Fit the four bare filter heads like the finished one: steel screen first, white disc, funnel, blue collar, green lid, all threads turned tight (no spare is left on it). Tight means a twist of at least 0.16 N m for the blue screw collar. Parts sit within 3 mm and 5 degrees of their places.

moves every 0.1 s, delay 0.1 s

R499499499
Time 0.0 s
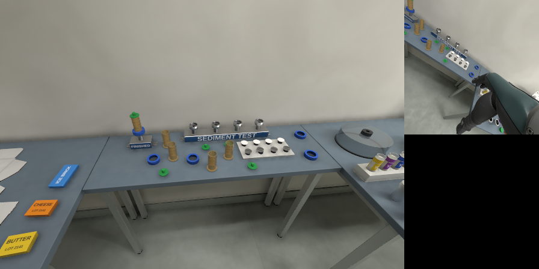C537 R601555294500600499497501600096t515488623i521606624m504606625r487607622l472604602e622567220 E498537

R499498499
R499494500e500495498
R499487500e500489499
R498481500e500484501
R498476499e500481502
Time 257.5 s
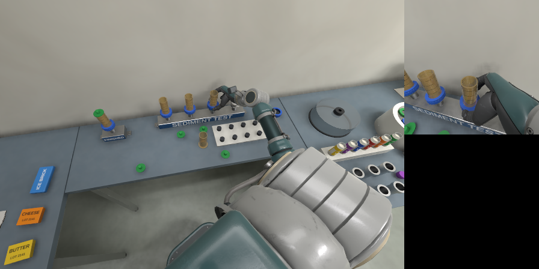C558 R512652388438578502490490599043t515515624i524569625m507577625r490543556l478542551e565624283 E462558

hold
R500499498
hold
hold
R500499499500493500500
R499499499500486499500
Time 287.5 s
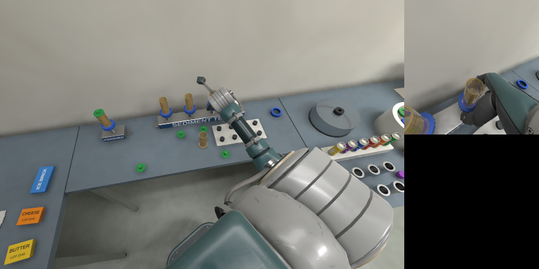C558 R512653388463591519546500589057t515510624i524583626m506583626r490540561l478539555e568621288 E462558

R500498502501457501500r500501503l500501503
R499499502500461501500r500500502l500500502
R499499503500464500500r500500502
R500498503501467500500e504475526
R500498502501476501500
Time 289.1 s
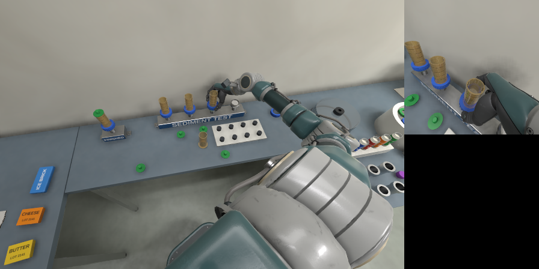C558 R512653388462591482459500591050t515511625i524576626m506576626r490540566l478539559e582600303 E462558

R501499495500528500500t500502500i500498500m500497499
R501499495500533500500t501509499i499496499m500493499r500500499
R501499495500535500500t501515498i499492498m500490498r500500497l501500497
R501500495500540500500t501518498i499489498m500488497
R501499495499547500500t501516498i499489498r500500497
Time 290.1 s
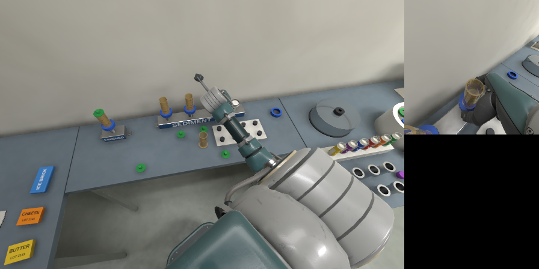C558 R513653388480590538589501545046t515513625i524573626m507575625r490540560l479540554e540629291 E462558

R496499497499544499500e443492524
R497498498499531500500i499493499m500491498r500501498l500501498
R498498498499519500500
R498498498500510500500
R499499498500504500500i499492498r499501499l500501499
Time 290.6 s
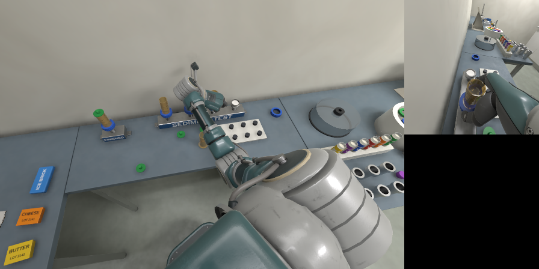C558 R513652388506591542599500486046t514513624i524574626m506575626r490541557l478541551e521626299 E462558

hold
hold
Rt501510499i499495499m500494498
R500499499500497500500t500501500i500499500m500499500
R501499499500488500500t500499500i500501500m500501500
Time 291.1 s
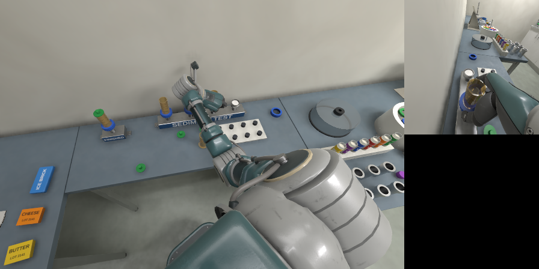C558 R513653388506591541599500485048t515513624i524574625m506576626r490542556l478542551e521626299 E462558

R502499499501476500500t500498500i500501500m500501500
R504499500501461500500t500498500i500502500m500502500e551510479
R504499500501449500500t500497500i500502500m500502500e569505478
R504499500501443500500t500496500i500504500m500504500e578495481
R502499501501441500500m500503500e579483488
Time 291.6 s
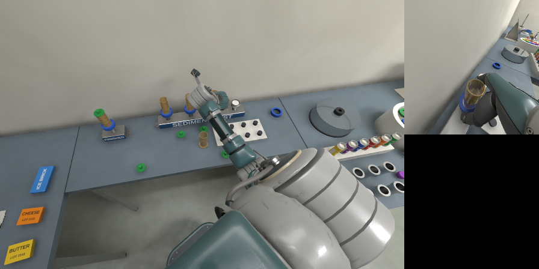C558 R513653388477591535584500554055t515509624i524578625m506579626r490542556l478542551e548628289 E462558

R501498502501442500500t500501500i500505500m500503500r501499504l500500503
R500498502501444501500t500504500i500503500l500499504
R500498502501451501500r500499507l501498506e558452519
R499498502501457501500l501499503
R499499502500461501500r500500504
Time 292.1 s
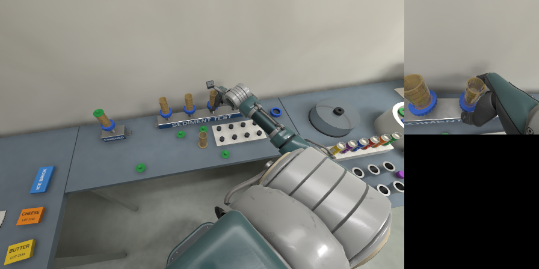C558 R512654388458591502506500600056t515511624i524582625m506582626r490540563l479540556e580608295 E462558

R500499502500465501500r500500502l500500502e516461529
R500497503501468501500r500500502
R500498502501476501500
R500498501501485500500
R499499499501493500500l500499501
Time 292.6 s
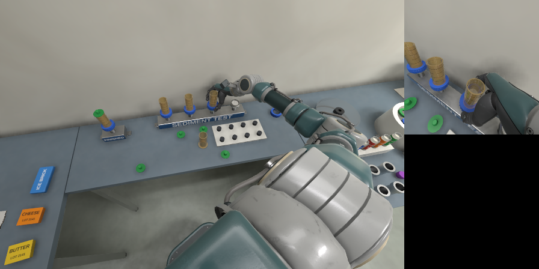C558 R512653388462591482458500591056t515511624i524582625m506582626r490540566l478540558e582597305 E462558

R500499499500497500500t500501500
R500499499
hold
Ri499498500m500498500
R500499498500501500500i499495500m500494500
hold
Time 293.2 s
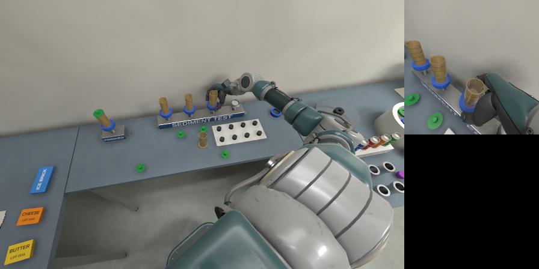C558 R512653388462591481455500589055t515511624i524581625m506581626r490540566l478539559e582597305 E462558

R500499498501501500500i500495500m500494500
R500499498501501500500i500495500m500499500
R500499498500509500500i500495500
R501499497499518500500t500503500i500499500m500497499
R502499496499526500500t501510499i500497499m500494498r500500499l501500499
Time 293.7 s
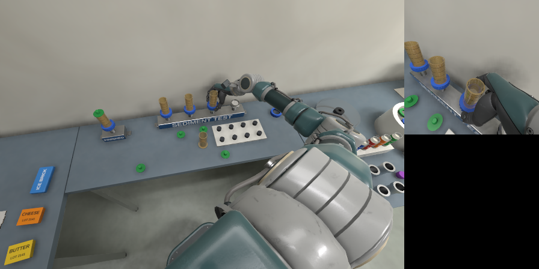C558 R512653388460591485464500593050t515511624i524575626m506577626r490540566l478539559e584596303 E462558

R501499496500530500500t501516498i499493498m500491497r500500497l501501497e500518481
R501499496500532500500t501517498i499491498m500489497e489534476
R501499496500535500500r500500497l501500497e477542475
R501499495500542500500r500500497l500500498
R501498495499549500500l500500498
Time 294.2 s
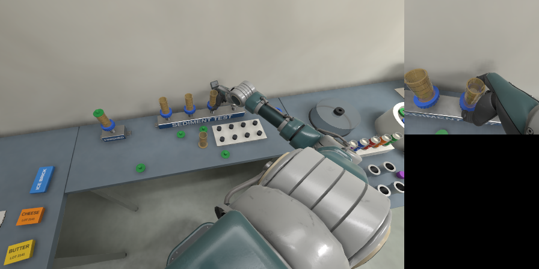C558 R512653388458590508520500598047t515514624i524575625m507577625r490540562l479540556e576613292 E462558

R500499495499555500500r500500497l500500498e434544490
R499499495499558499500e425533502
R498498496499560499500r500501497l500501498e420521513
R497498496499559500500e420508521
R497498497499550500500
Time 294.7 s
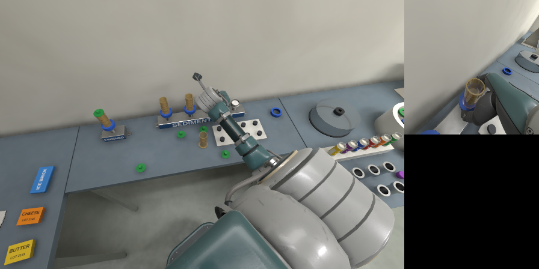C558 R513653388484590540593501536047t516513624i524574625m507575625r490541558l479540553e539628293 E462558

R497498498499538499500t500518497m499491498r500501498l500501499
R498498498500525499500
R499498498500514500500
R499498498500506500500t501517498r499501499
R500498498500502500500
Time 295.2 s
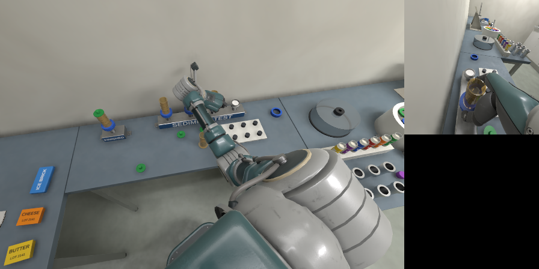C558 R513653388507591542599500484046t515513624i524574625m506576626r490542556l478542551e523625299 E462558

hold
hold
Rt501510499i499496500m500495499
R500498498500497500500t500501500i500499500m500499500
R501499499500488500500t500499500i500501500m500501500
R502499499500476500500t500498500i500501500m500502500
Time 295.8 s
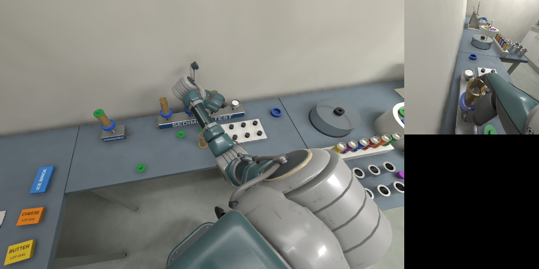C558 R513653388506591542599500487048t515512625i524575625m506576626r490542556l478542551e525626298 E462558

R503499499501461500500t500498500i500502500m500502500e552508481
R504499500501449500500t500498500i500503500m500503500
R504500500501443500500t499497500i500503500m500503500e579492481
R502499501501441500500e580480489
R501499502501442501500
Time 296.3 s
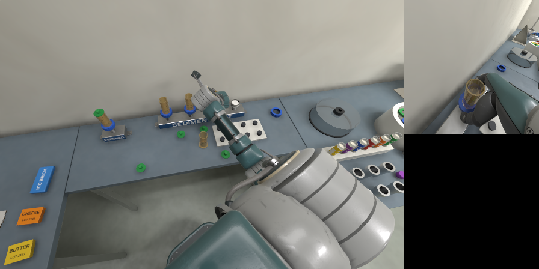C558 R513653388474591533578500563056t515509625i524578625m506580626r490542556l478542551e559625290 E462558

R499498502501444501500t500501500i500503500m500502500r500498502l500499501
R499498502501451501500t500503500r500498506l500500503e556450519
R499498502501459501500r500500505l500499503
R499499501500464501500r500500503l501497504
R499499501500466500500t500502500r500500502l501498504
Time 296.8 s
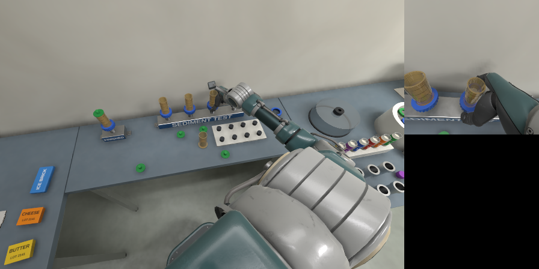C558 R512654388458591500501500600056t515510625i524581625m506582626r490541561l478541554e584601299 E462558

R500498503501467500500t500501500r500500502l501499503e503472525
R501498503501474501500r500500502
R500498501501483501500r500500502l500500502
R500498499501491500500r500500502
Rr500500502
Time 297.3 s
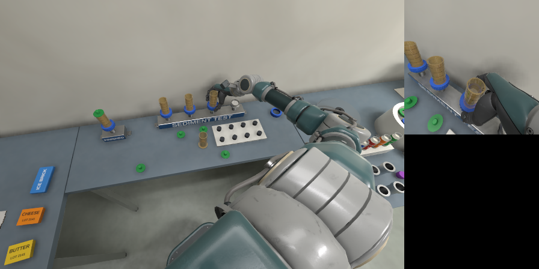C558 R512654388462591482457500590056t515511625i524581625m506582626r490541564l478539559e583595306 E462558

hold
Rr500499501
R499499499i500499500m500499500
Rt500505500i500495500m500494500
R500499499500501500500
Rt500499500i500495500m500494500
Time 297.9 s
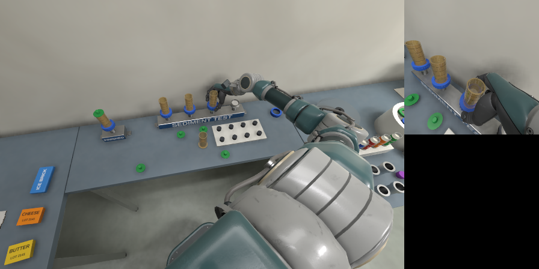C558 R512654388462591482456500590050t515512625i524577625m506578626r490540566l478539559e583595306 E462558

R500499499500501500500t500499500i500495500m500494500
R500499498499507500500i500495500m500499499
R501500497499516500500i499500500m500498499
R501499496500524500500t501508499i499498499m500496498r500500499e508504487
R501499495500528500500t501515498i499494499m500492498r500500497l501501498e500522479
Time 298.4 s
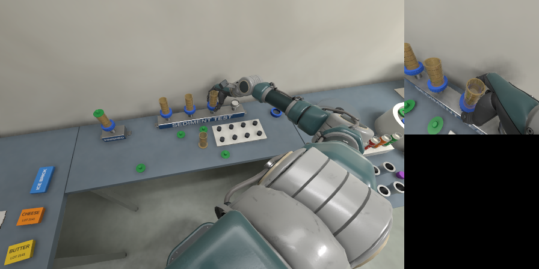C558 R512654388459591489475500597049t515512624i524575625m506576625r490540566l478539559e586594304 E462558

R501499496500531500500t501518497i499491498m500489497e490535475
R501499496500532500500t501516498r500500497l501501497
R501499496499538500500t501515498r500500497
R502499496499546500500l500500498
R501499495499553500500r500500497l500500498
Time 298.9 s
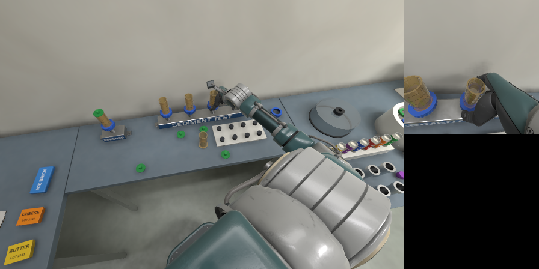C558 R512653388460590516538501592046t516514624i524574625m506576625r490540561l479540556e573616291 E462558

R500499495499557499500l500500498e429538497
R498499495499559499500t499516498r500501497l500501498e423526509
R498499496499560500500e420513519
R497498497499554500500i499493499r500501498l500501498
R496498497499543499500
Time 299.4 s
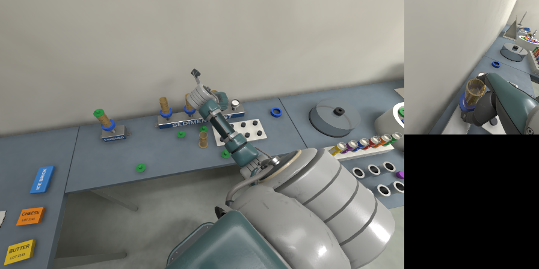C558 R514653388493590542599501515046t515512624i524573625m506574625r490541558l478541553e535628295 E462558

R497498498499530499500
R498498498500518500500m500491498r500501499l500501499
R499498498500509500500
hold
Rr500501499
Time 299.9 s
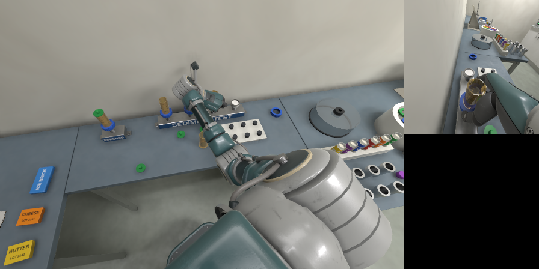C558 R513653388507591542599500483046t514513624i524573625m507575626r490542556l478542551e523625300 E462558

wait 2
Rt501509500i500496500m500495499
R500499499500497500500t500499500i500499500m500499500
R501499499500487500500i500501500m500501500
R502499499501476501500t500498500i500502500m500502500
R503499499501461501500t500498500i500502500m500502500e553507481
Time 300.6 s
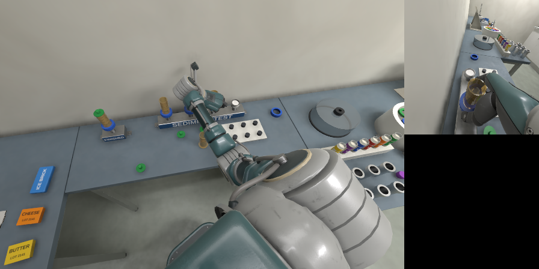C558 R513653388502591542600500495050t515511625i524575625m506577626r490543556l478542551e529627297 E462558

R504499500501449500500t500497500i500503500m500503500
R504499500501443499500i500503500m500503500e579492482
R502499501501442500500t500499500i500504500m500504500r500499502l500499501e579480489
R500499502501442500500t500501500r500498504l500500502
R500498502501444501500t500502500i500503500r500499504l501498505
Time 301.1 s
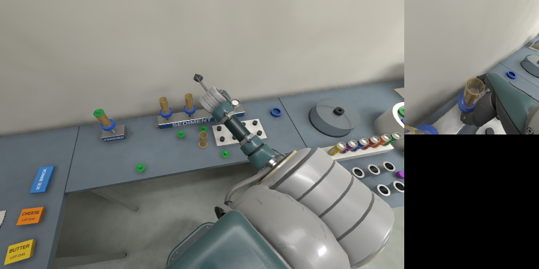C558 R513654388468591526563500578057t515509625i524580625m507582626r490542557l478542552e566620290 E462558

R500498502501452501500t500503500l500499503e555451518
R500498502501460501500r500499505l501498505
R499499501500464501500
R499499502500466501500r500500504l501499503
R500498503501468501500m500499500r500500502e504472525
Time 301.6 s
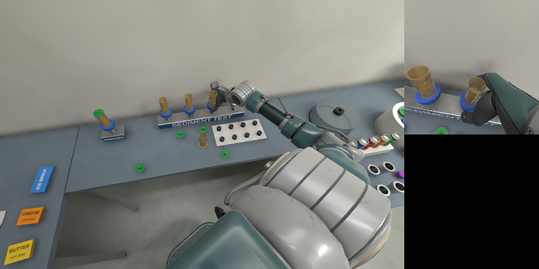C558 R512654388458591494489501599056t515511625i524582625m507582626r490540564l479539558e585597302 E462558

R501498503501474500500r500500502l500500501
R500498501501482500500
R499497500501490501500
Rt500501500
hold
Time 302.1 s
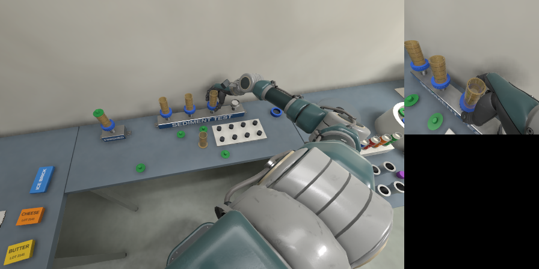C558 R512653388462590481455500590056t515511625i524582625m506582626r490540566l479539559e583594307 E462558

hold
R500500498500501499500t501500500i500495500m500494500
R501500498t500499500
Rt500499500i500495500m500494499
R500499499500502500500t499500500i500495500
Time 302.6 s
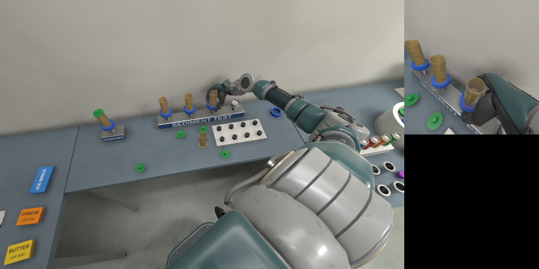C558 R512653388462591481456500590051t515510625i524577625m507577626r490540566l479539559e583594307 E462558

R501499498500511500500t500500499i500495500m500499500
R501499496500520500500t500501500i500495500
R501499495500526500500t500504500i499499500m500498500e504511484
R501499495499529500500t501510500i499495499m500494498r500500498l500500499e494530476
R502499496499531500500t501516498i498492498m499491497r500500497l501500497
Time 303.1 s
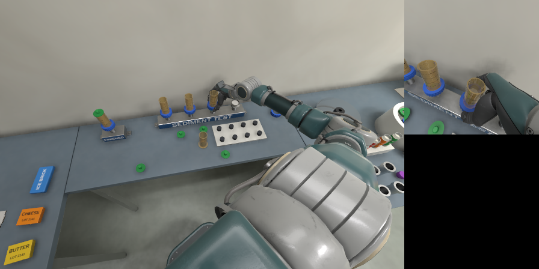C558 R512654388458591495489500599048t515513624i524575626m507577626r490540566l479539559e585598300 E462558

R502500496500534500500t501516498i499490498m499489497
R502499496500542500500r500500497l501501497
R502499495500549499500r500500497
R501499495499555499500t499515498l500500498e435545491
R500499495499558500500m500491498r500500497l500500498e426534502
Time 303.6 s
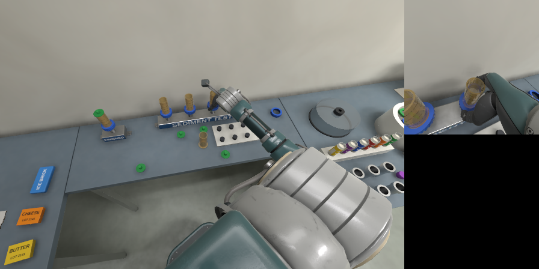C558 R513654388467591526562500578046t517513625i525574625m506576625r491540561l479540555e564622290 E462558

R499499496499560500500e420522512
R497499496499558499500t498517498m500493498r500501497l500501498e420509520
R497498497499549499500e433498523
R497498498499538499500
R499498498500525500500i499493499r499501499l500501498
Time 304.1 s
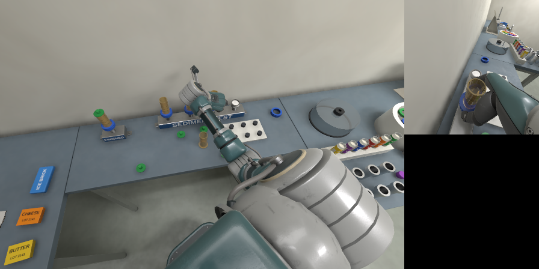C558 R514653388501591542600500497046t514513625i524573625m506575625r491541558l479541552e529626298 E462558

R499499498500515500500
hold
Rm500492498r500501499
R500499498500500500500
hold
Rt501514498i499494499m500494498r500501500
Rt500505500i499498500m500498500
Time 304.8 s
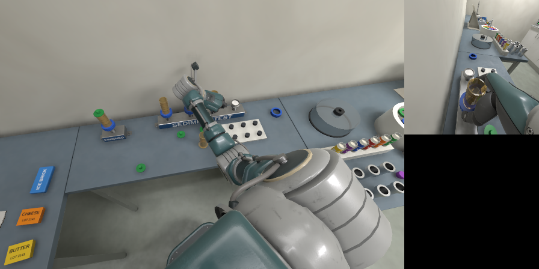C558 R513653388507591542599500483047t514513624i525573625m507576625r490543556l478542551e524625300 E462558

R500499499500498500500t500499500i500501500m500501500r500499500
R501499499500489500500t500499500i500501500m500501500r500499500
R502499499501477500500t500498500i500502500m500502500
R504499499501462500500t500498500i500502500m500502500e551508482
R504499499501450500500t499496500i500504500m500504500e569503479
R504499500501443500500e578492482
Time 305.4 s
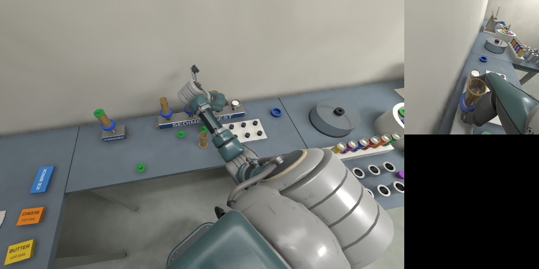C558 R514653388490591541597500524053t515509625i524576626m507578626r490542556l478542551e543628293 E462558

R502499501501441500500e579480488
R500498502501442500500t500501500i500504500m500502500r500499502l500500502
R499498502501444500500t501503500m500501500r500497503l500499503e569456509
R499498502501451501500t501504500r500499506l501497504
R499498502501459501500i499501500l501498505
